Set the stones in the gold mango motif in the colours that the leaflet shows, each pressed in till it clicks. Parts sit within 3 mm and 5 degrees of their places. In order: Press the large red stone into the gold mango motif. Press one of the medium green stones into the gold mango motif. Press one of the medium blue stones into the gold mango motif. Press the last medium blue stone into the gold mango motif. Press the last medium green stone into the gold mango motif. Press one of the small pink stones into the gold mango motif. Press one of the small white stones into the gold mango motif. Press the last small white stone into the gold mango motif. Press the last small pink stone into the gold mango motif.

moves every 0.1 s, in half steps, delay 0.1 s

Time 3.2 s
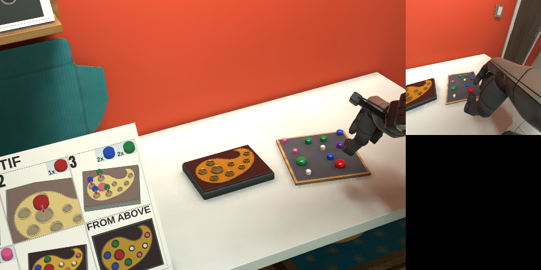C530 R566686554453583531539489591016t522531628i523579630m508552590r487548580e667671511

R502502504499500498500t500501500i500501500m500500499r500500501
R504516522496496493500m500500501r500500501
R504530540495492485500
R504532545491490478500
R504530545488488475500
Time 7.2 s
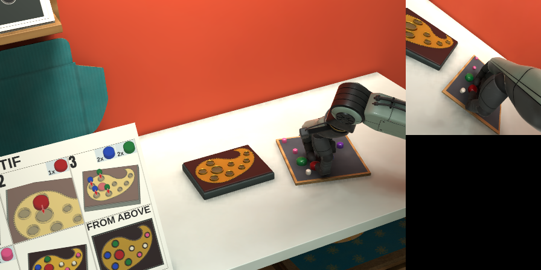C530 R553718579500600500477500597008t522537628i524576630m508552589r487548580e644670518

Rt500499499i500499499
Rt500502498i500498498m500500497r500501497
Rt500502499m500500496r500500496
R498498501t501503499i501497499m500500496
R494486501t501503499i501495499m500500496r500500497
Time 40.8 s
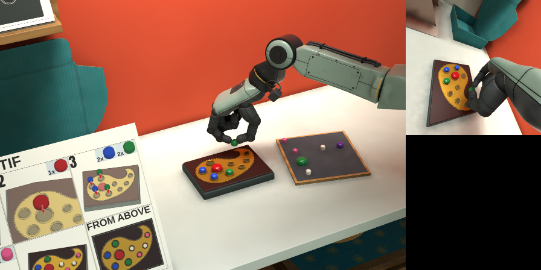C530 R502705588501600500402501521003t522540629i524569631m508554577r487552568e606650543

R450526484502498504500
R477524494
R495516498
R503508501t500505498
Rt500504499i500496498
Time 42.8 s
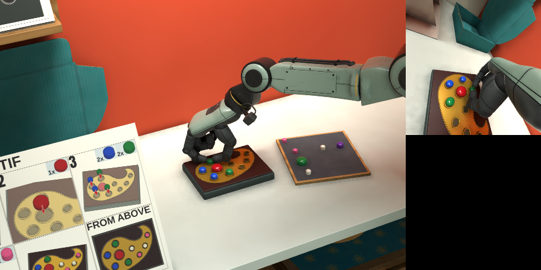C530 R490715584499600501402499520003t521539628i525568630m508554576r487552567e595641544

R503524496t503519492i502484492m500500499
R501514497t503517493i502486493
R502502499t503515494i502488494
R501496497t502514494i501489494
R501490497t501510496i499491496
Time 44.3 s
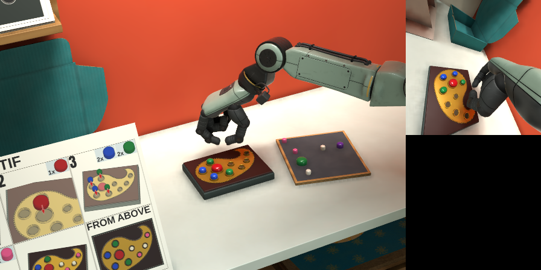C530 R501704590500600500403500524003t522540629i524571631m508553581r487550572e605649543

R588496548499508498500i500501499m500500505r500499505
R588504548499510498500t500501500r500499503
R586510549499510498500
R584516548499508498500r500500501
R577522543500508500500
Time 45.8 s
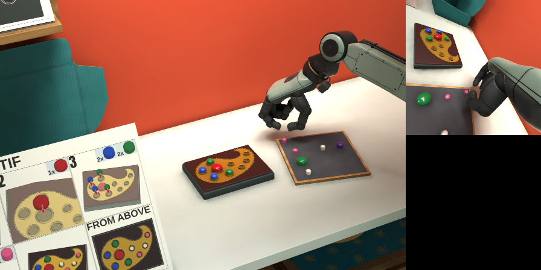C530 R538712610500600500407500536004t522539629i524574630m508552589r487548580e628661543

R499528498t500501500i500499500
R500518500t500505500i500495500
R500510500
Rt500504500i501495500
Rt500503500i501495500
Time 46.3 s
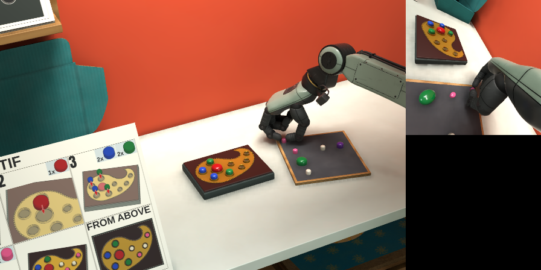C530 R537718610500600500407500536000t522543629i524570630m508552589r487548580e628661543

Rt500500499i500499499
Rt500502498i500498498m500500498r500500497
Rm500500496r500500496
Rt501504498i501496499
R500498500m500500496r500500497
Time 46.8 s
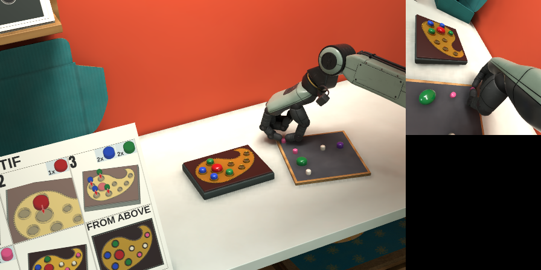C530 R537718610500600500407500536000t522544628i524568630m508552587r487548577e628661542

R499486498t501505498i501495498m500500496r500500497
R494472496t501506497i501495497m500500496r500500497
R480458486500502500500i501494497m500500496r500501497
R464448476500504500500m500500496r500501497
R447454464500506500500
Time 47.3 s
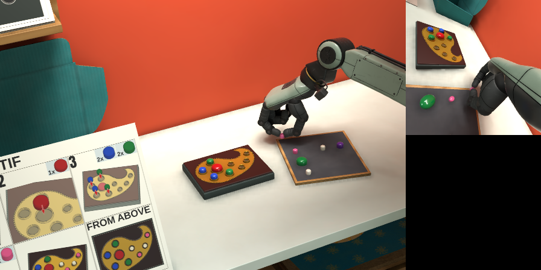C530 R535713608500600500407500537000t522544628i525568631m508552581r487549572e627661542

R433466455500508500500m500501497r500501497
R428484448500508500500
R429502450500506500500
R447518464500504500500m500501499r500502499
R469528477
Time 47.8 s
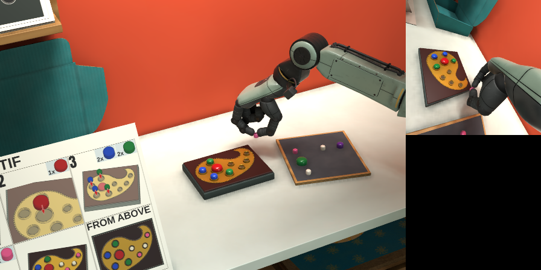C530 R517706596500600500410500543000t522544628i525568631m508553576r487550568e618658539

R486526489
R498518496
hold
hold
R501500502
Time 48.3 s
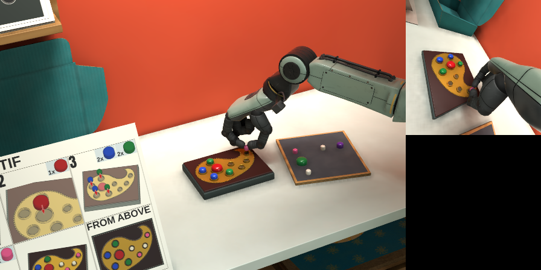C530 R513711593500600500410500544000t522544628i525568631m508554576r487552568e615657538

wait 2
R500500500
R499502498t502511495i502490494m500500501r500499501
R499506498t503516492i503485491
R500510500t503517491i503484490
R500512500t503518490
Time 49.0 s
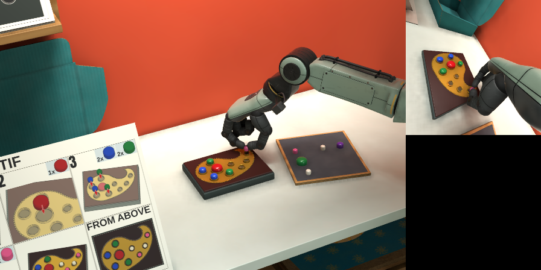C530 R513712593500600500410500544000t522544629i524568631m508554576r487551568e615657538

R500512500t502514492i503486492r500500499
R500514500t501510495i502490495m500500499r500501498
R500516500t501509496i501491496
R502528499t502511495i502490495
R502530499t502513494i502489494
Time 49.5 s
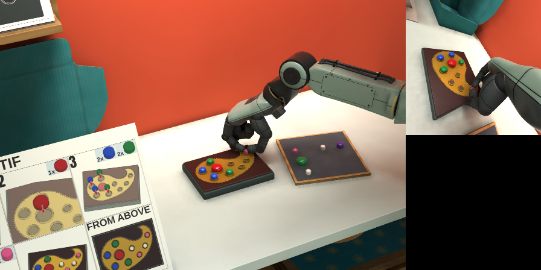C530 R513714593499600500410499544000t522543629i524568631m508554576r487552567e615657539

R501528497t502515493i502487493r500500501
Rt502517492i502486493
R502526499t503519491i503484492
Ri503484491
R502520499t503517492i503486493
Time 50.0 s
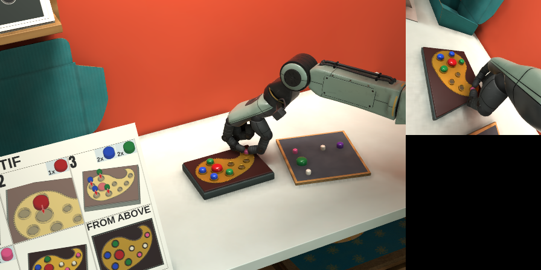C530 R513715593499600500410499544000t522542628i525567630m508554576r487552568e615657539

R501508497t502515494i501487494
R501498497t502514494i502489495
R502492499t502513494
R502490499t502511495i502491495
Rt502509495
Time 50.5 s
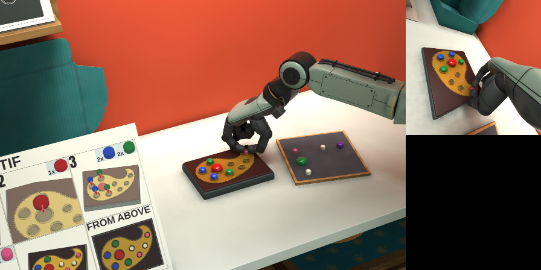C530 R513714593500600500410500544000t521544629i526568631m508554576r487552568e615657538

hold
hold
R502482499t502507497i501493496
R509470496500502500500t500502499i500498499
R528464484t499496502i499505502m500499502r500499502
R546462475500504500500t500492502i499509502m500499507r500498506
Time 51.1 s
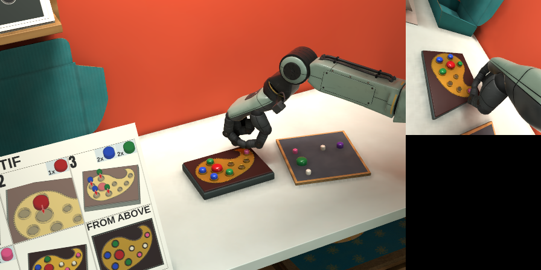C530 R514710592500600500410500544000t522548627i525564629m508554576r487552568e616657538

R565468468500506500500i499507501r500499506
R579480461499506498500i499504500m500500507r500499507
R584494459499506498500m499500507r500499506
R584504459499504498500r500498505
R580514459499504498500
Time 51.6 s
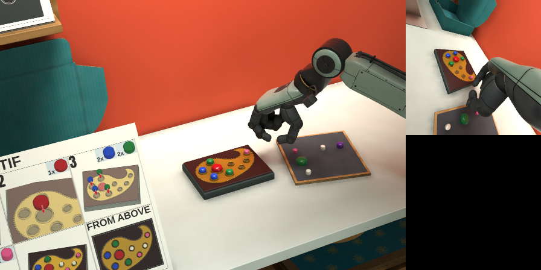C530 R532703583499600501413499549004t522540629i524573631m508553586r487550577e632666528

R573524462499506498500m500500502
R552530474
R531530485
R513520494
hold
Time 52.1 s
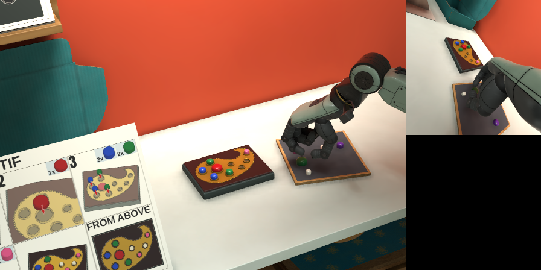C530 R548709575499600501414499552004t522540629i524574631m508553589r487548580e648670518

hold
hold
R497518495
R496536491
R496538493
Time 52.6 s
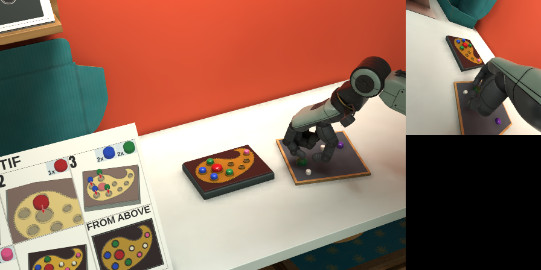C530 R548711574500600500414500551004t522540629i524574631m508553589r487548580e648670518

R498528496t500502500i500498500
R500518500t500505500i501494500
R500508500
Rt500504500i501494500
Rt500499499i500499499
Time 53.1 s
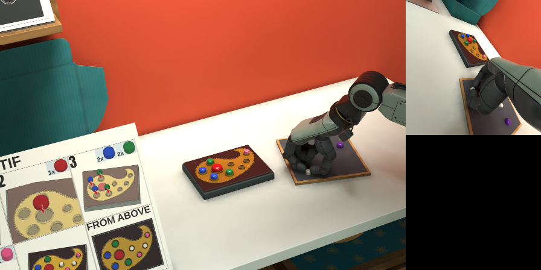C530 R548718573500600500414500551000t522544629i524569631m508553589r487548580e649670517

R500502500t500501498i500497498m500500499r500500499
Rt501503497i501496497m500500496r500500497
Rr500500496
Rt501505498i501496498m500500496r500500496
R500498500i501495498m500500496r500500497
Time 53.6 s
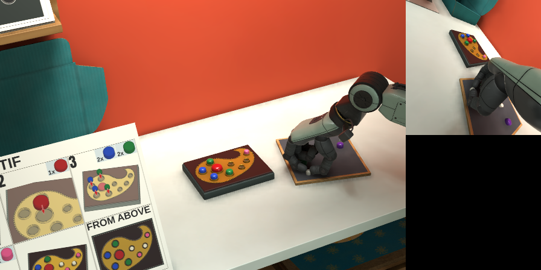C530 R548718573500600500414500551000t522543628i525568631m508553586r487548577e649670517

R496486500t501506498m500500496r500500497
R487470502500502500500i501494497m500500496r500500497
R468458507m500500496r500501497
R444452512500504500500m500500496r500501497
R421458516500506500500
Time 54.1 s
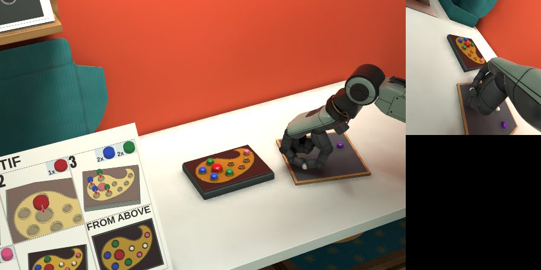C530 R544713574500600500415500552000t522543629i525568631m508553580r487549572e646670519

R410470517499504498500m500501498r500501498
R407478519500504500500
R404486518501506502500
R404498518501506502500m500500499r500502499
R410508517501504502500
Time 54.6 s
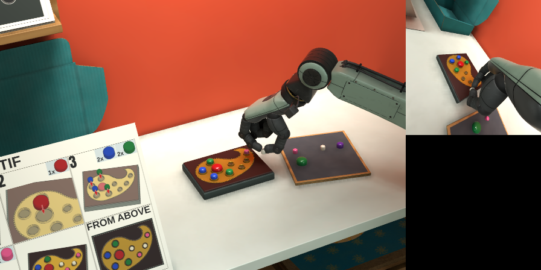C530 R520705579501600500418500557000t522543629i525568631m508554576r487550569e623663529

R431520514501504502500
R455528509
R479526503
R496518502
hold
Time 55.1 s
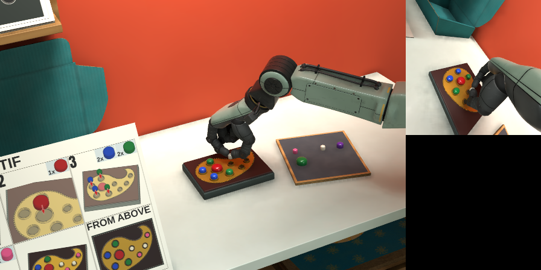C530 R503710582501600500419501559000t522543629i525568631m508554576r487552568e609655533

hold
hold
hold
R500506500t501511495i501490495m500500501r500499501
R500512500t502517491i502484491m500500502
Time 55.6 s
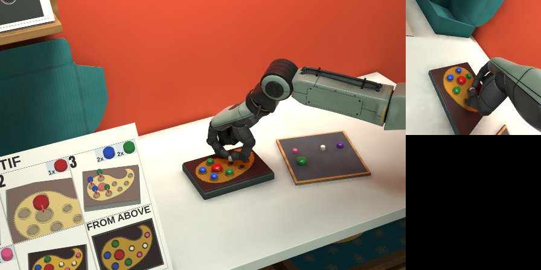C530 R503711582500600500419500559000t522543629i525568631m508554576r487552568e609655533

R500512500i503483490m500500501
R502512499t503518490i503482489r500500499
R502512499t503519490i501481488m500500499
R500516500
R502526499i504482488
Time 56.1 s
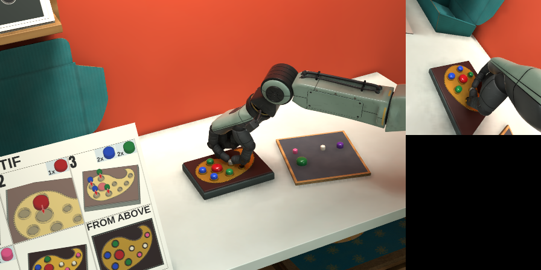C530 R503714582499600500419499559000t522544629i524568632m508554576r487551568e609655533

R502534499
R502534499
hold
hold
R502518499t503519490i503484491
R502506499t503517492i503486493
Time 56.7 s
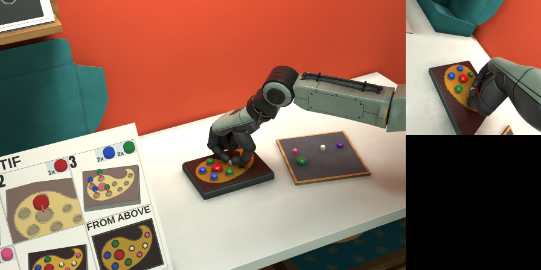C530 R503715582498600501419498559000t522542629i525567630m508554576r487551568e609655533

R501498497t502515493i502487494
R503492496499500498500t502514493i502488494
Rt502513494i502489494
R502494499t502511494
hold
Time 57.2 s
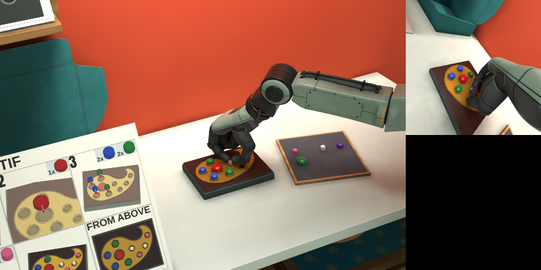C530 R503714582500600500419500559000t521544629i524568632m508554576r487551568e609655533

Rt502510494
R502494499t502507496i502491495
R507482501t501503499i501497499
R515470504t500499500i500501500
R543464510500502500500i499504501m500500501r500499501
R568462520500504500500t500494500i499507500m500499506r500498506
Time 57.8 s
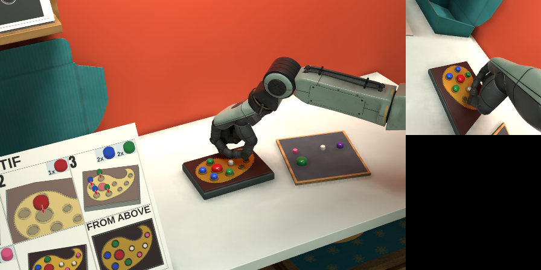C530 R506709582500600500419500559000t522545629i525567631m508554576r487551568e610656533

R587472528500504500500t500495500i499506499m500498509
R595482531499504498500m500499509r500499507
R600490531499504498500i500501500m500500503r500499506
R602494530499504498500m500500503r500499505
R603502532499504498500m500500503r500500503
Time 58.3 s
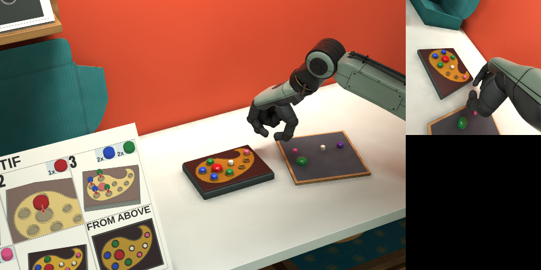C530 R531703590499600500422499562005t522539629i524574631m508552586r487548578e627664531

R601508533499504498500
R600516531499506498500m500501502
R592522528
R568526520501502497500
R542526513501502497500
